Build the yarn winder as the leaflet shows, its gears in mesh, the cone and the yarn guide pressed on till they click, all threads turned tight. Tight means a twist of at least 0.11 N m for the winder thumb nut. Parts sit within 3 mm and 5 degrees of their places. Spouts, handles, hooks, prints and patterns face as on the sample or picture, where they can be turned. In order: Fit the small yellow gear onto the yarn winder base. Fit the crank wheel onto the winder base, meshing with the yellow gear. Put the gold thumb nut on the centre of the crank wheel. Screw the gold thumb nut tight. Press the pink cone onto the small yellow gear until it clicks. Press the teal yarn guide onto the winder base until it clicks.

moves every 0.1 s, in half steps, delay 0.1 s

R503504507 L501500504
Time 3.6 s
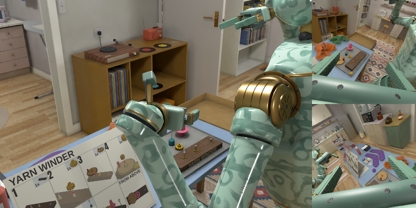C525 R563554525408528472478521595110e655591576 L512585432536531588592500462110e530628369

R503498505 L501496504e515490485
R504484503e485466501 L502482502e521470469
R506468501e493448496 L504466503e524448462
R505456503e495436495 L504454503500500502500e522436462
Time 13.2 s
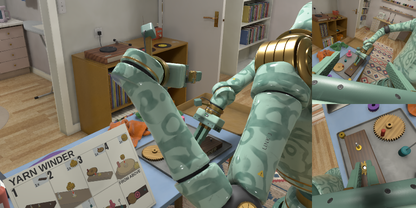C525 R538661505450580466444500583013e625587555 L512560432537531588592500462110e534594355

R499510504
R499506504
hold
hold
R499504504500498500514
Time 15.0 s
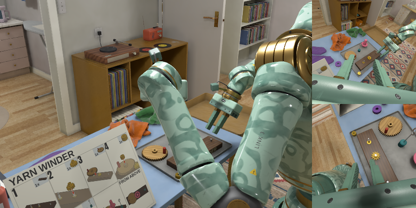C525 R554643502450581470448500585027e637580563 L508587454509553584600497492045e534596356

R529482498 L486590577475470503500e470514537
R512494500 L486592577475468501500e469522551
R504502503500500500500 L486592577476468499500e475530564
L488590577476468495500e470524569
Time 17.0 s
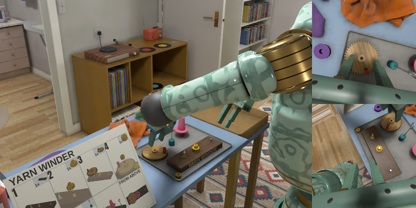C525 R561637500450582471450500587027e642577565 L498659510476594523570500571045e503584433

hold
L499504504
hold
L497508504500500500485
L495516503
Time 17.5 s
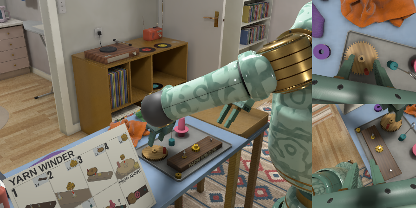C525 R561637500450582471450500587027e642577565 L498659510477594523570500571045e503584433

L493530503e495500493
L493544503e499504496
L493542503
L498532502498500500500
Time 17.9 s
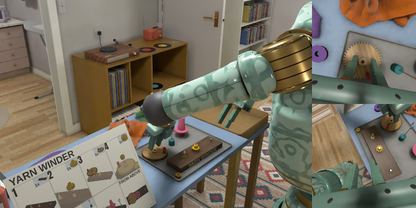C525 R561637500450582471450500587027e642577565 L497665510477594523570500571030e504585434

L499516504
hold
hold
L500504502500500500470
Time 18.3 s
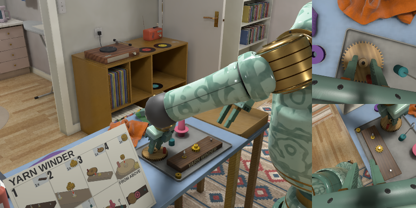C525 R561637500450582471450500587027e642577565 L497668511477595523570500571030e506586435

hold
hold
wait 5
L499506506
L499508506
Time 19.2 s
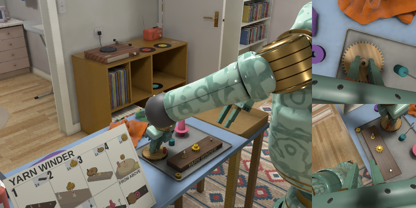C525 R561637500450582471450500587027e642577565 L497668510477595523570500571020e506586435

hold
hold
L499504504500506500500
L499500504500512500500
L499494504500522500500
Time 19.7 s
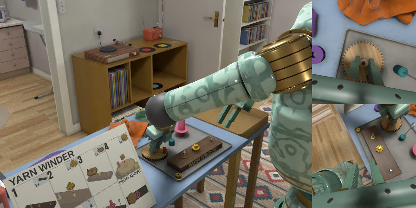C525 R561637500450582471450500587027e642577565 L497668511477595523571500570020e506586435

L501486506500530500500
L503482507500536500500
L501480504500538500500
L504482503498538500500
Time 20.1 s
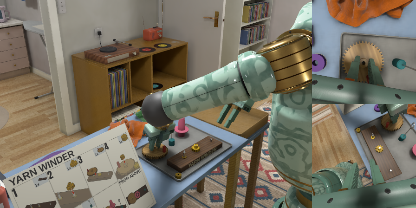C525 R561637500450582471450500587027e642577565 L497665511482594527584500555020e503584433

L506482501498538500500
L512480500500538498500
L517480497500538498500
L520480494500538500500
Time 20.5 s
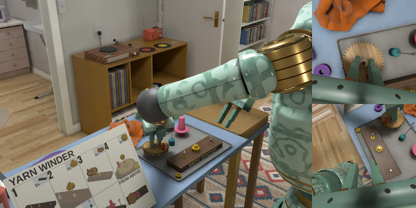C525 R561637500450582471450500587027e642577565 L499660511490594531596500530020e500580431

L524480493500538500500
L524480491498538500500
L524478491498538500500
L524480491500538500500
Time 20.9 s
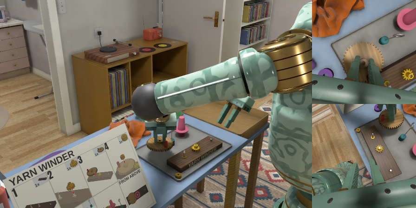C525 R561637500450582471450500587027e642577565 L504655509499594533600501502020e498576428

L524480491500538498500
L524480491498538498500
L524480491498538500500
L527484489500538500500
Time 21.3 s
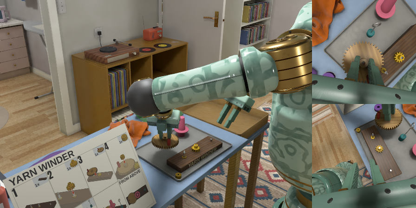C525 R561637500450582471450500587027e642577565 L509650506508594532597500474020e496572426

L529490488500538500500
L529498486500538500500
L531504486498540500500
L531506486498538500500
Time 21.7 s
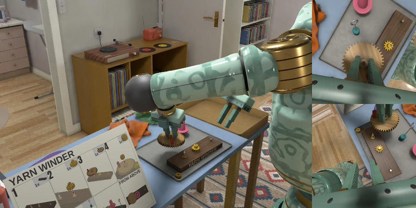C525 R561637500450582471450500587027e642577565 L515648503516594529586501449020e495570425

L531508486500538500500
L531508486500538498500
L529508486500538498500
L523510488498538500500
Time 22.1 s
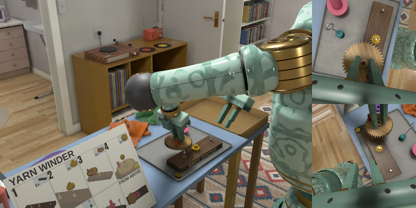C525 R561637500450582471450500587027e642577565 L521648500523594523568501427020e495569426

L516512493498538500500
L509514496500538500500
L505516497500538500500
L503516496500536500500
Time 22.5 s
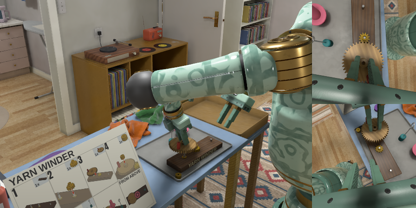C525 R561637500450582471450500587027e642577565 L525650497529594515545501411020e495569428

L504514499500534500500
L502512500500526500500
L502508500500518502500
L500506502
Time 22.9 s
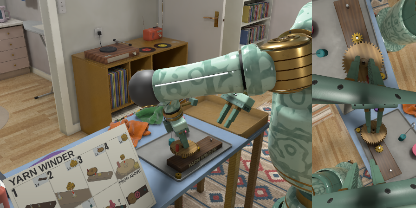C525 R561637500450582471450500587027e642577565 L526653496532594508523501403020e496569432

hold
hold
hold
L502502502498502498500
L502504500498504498500
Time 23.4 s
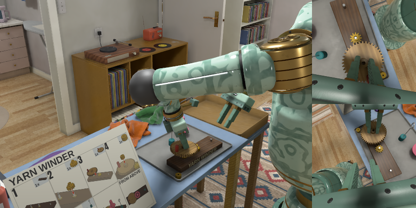C525 R561637500450582471450500587027e642577565 L526653496531595507520501402020e497569432

L500510500
L500516500
L500518502
L501516504
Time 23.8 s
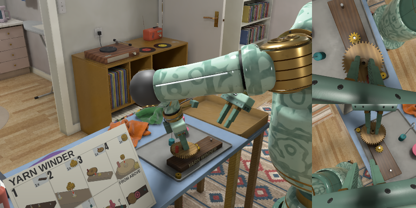C525 R561637500450582471450500587027e642577565 L526655496532594506518500402020e497570433

L499514504
L499514504
L500514502
L500514502
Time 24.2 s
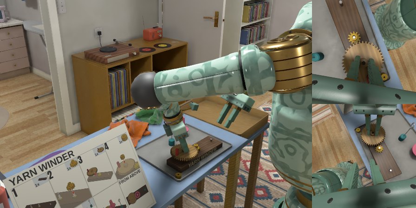C525 R561637500450582471450500587027e642577565 L527657496532594506518500402020e498572433

L500516502
L500518502
L499512504
L499506504
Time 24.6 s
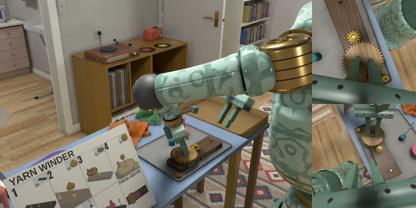C525 R561637500450582471450500587027e642577565 L527660496532594506518500402020e499573434

hold
hold
L499502504500500500510
hold
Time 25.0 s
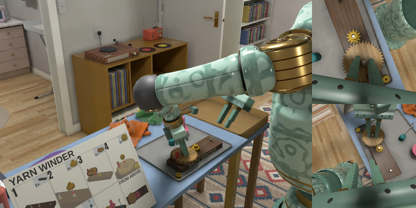C525 R561637500450582471450500587027e642577565 L527661496532594506518500402021e499574434

hold
L500504502
R504502509500502500500 L500500502
R511502517500504500500 L500492502
R523502529500508500500 L500478502
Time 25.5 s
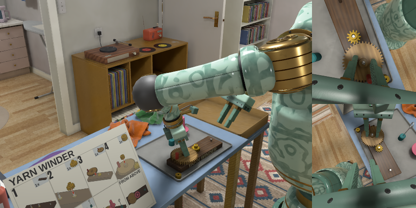C525 R562637501450582472451500587027e643577565 L527660496532594506518501402030e499574434

R532504541500514500500 L498464500498498502500
R534504542498514500500 L495460493497494504520
R530504535498512500500 L491466484497488505500
R518504524 L488480471496480507500
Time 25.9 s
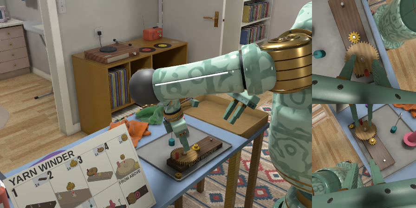C525 R568637508448582476459500591027e652576566 L526652494530595507521500402050e496569432

L486492460494472511500
R501502504500500498500 L483498454493468513500
L481498451493468515500
L483502454493468515500
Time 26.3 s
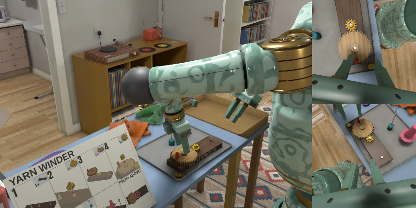C525 R570637509448582477460500592027e656576567 L523650485521597508540499408050e493565424

L484508458493468513500
R499504504 L486518467491468513500
L488532477489470512500e499504484
L493542486489470512500
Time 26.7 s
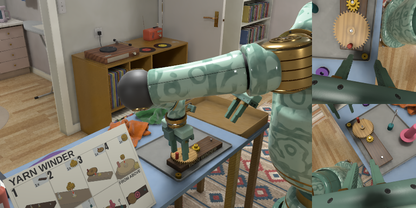C525 R570637509448582477460500592027e656576567 L519652477509599507560500420050e492564417

L496548491489472512500
L497542493492476509500
L496530497494484507500
L496518501497490504500
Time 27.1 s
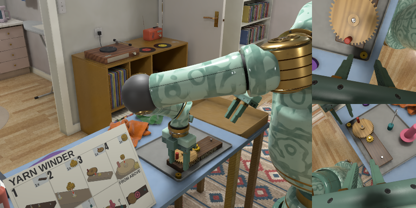C525 R570637509448582477460500592027e655576567 L518660474502600501574500433050e493568420

L500510502
hold
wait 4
R501504504
hold
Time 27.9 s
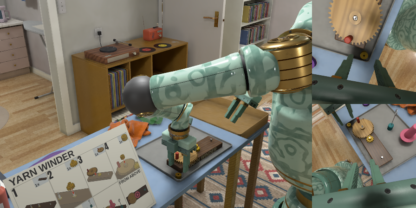C525 R570637509448582477460500592027e655576567 L518662474501600501576500435050e494569421

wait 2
L499520504498500502481
L499536504
L499538504
L499530504
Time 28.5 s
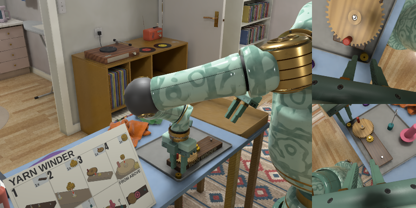C525 R570637509448582477460500592027e656576567 L518665475500600500576500435031e495572422

L499520504
L494510507
L492504511
L489504512
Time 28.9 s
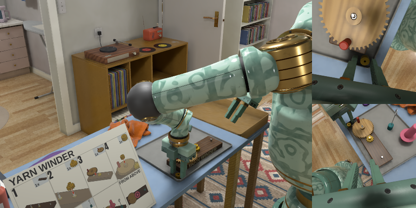C525 R570637509448582477460500592027e656576567 L518669475500600500576500435031e496574423

L492506509
L497510505
L500510502
L500508502
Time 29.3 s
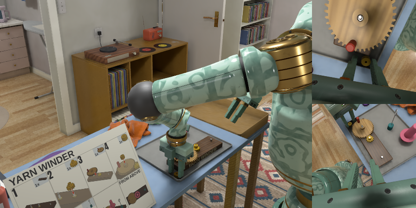C525 R570637509448582477460500592027e656576567 L516670476500600500576500435031e496574424

hold
hold
L499504504500500500469
hold
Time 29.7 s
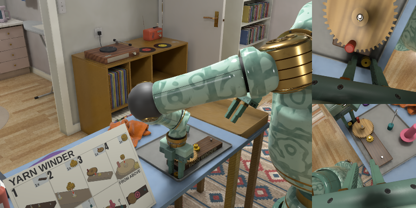C525 R570637509448582477460500592027e656576567 L516671476500600500576500435031e496575424

L500502502
hold
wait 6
L500492502500496500500
L499480504500492500500
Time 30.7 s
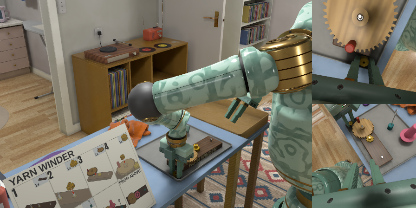C525 R570637509448582477460500592027e656576567 L516671476500600500576500435020e496575424

L501458506500488500500
L504442509500484500500
L509434526500480500500
L519440547498480500500
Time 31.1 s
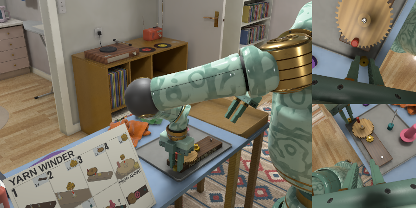C525 R570637509448582477460500592027e656576567 L517662477500600501581501442020e494570422

L529458567498480500500
L535476579498478500500
L531500570500478500500
L522516551500480500500
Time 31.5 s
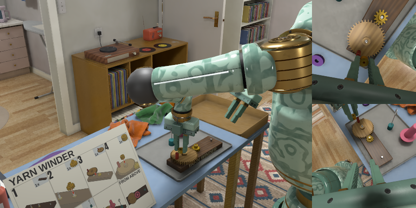C525 R570637510448582477460500592027e656576567 L522652489500600500589500455020e496568432

L510520529502486500500
L505518513502492500500
L501512506500496500500
hold
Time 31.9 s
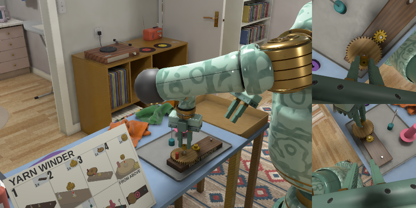C525 R570637509448582477460500592027e656576567 L526655495500600500594500465020e500571438

hold
hold
L500506502
L500510502
L499512504
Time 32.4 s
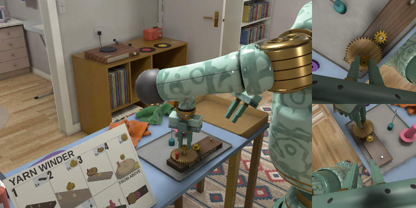C525 R570637509448582477460500592027e656576567 L526655496500600500594500465020e500572438

L499514504
L499514504
L499514504502508500500
L500510502502546500500
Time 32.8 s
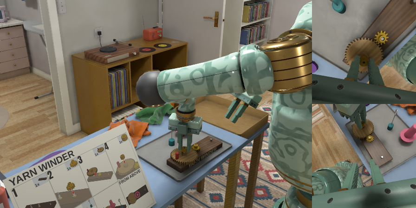C525 R570637509448582477460500592027e656576567 L525658496500600500594500465020e501573439

L500506502500586500500
L499502504500608500500
L499502504500612502500
L499502504500614502500
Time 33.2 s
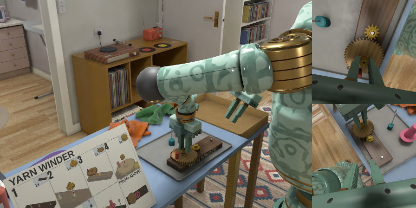C525 R570637509448582477460500592027e656576567 L526659496501600500565500424020e500570441

L499502504502614500500
L499502504500614500500
L499502504500614500500
L497502504502616500500
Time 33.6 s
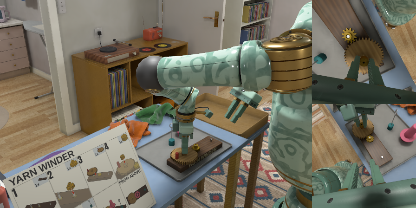C525 R570637509448582477460500592027e656576567 L526659496500600500489500401020e501564445

L497502504502614500500
L497502504500614500500
L499502504500612500500
L499502504500614500500
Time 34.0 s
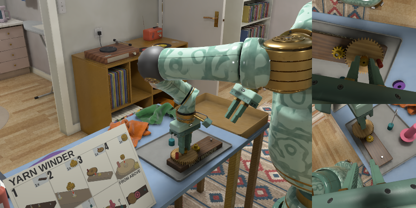C525 R570637509448582477460500592027e656576567 L526659496500600500419500441020e502559448

L499502506500608500513
L499502506500568500500
L499502504500526500500
hold
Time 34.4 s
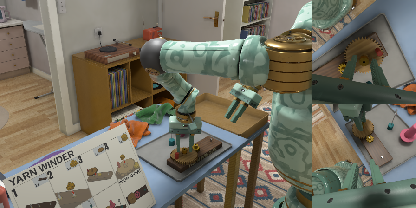C525 R570637509448582477460500592027e656576567 L526658496500600501400500507033e503556451

L498504502500492500500
L499504504500456500500
L499502504500416500500
L499502504500394500500
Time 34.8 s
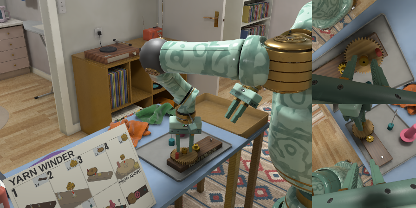C525 R570637509448582477460500592027e656576567 L526659496500600501400500497033e503556451

L500502502500390500500
L500504502500388500500
L499502504500390500500
L499502504500390500500
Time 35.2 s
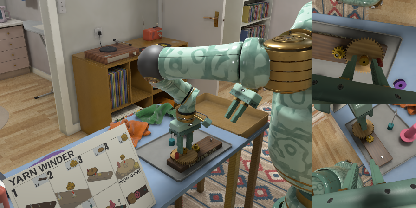C525 R570637509448582477460500592027e656576567 L526658496500600501431500428033e501560448

L499502504500390500500
L500504502500390500500
L500504502500390500500
L499504504500390500500
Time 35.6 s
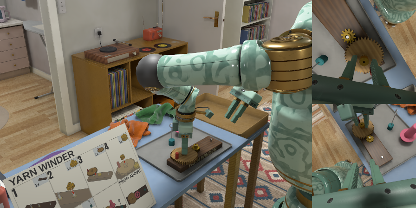C525 R570637509448582477460500592027e656576567 L526658496500600500503500400033e501565444

L499504504500390500500
L499504504500390500500
L499504504500390500500
L499504504500390500500
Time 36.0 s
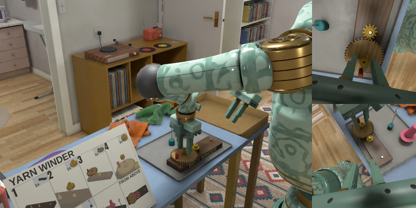C525 R570637509448582477460500592027e656576567 L526658496500600500574500433033e500570441

L500504502500390500500
L500502502500390500500
L499502504500390500500
L499504504500388500500
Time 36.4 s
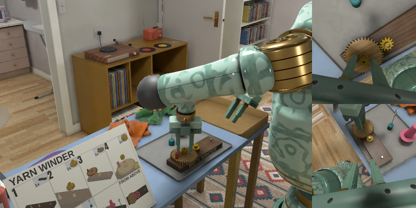C525 R570637509448582477460500592027e656576567 L525658496500600501600500505033e501576437

L499504504500390500500
L500504502500390500500
L500504502498390500500
L500504502498390500500
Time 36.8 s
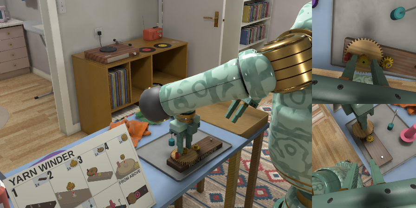C525 R570637509448582477460500592027e656576567 L525658496500600501565499576033e503582434

L499502504500390500500
L499502504500392500500e499516473
L500504502500392500500e494504480
L500504502500390500500e493500482
